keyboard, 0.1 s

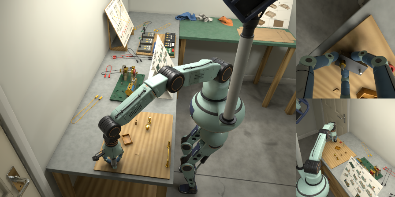R -141 961 649, 0 100 -1, -24 0 97, 30, tips 0 -25 145, 20 10 146, -19 10 146. Base. Camera 1853, 2 65 76, 100 -3 0

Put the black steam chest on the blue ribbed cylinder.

> d1 r13 w9 q2 x15
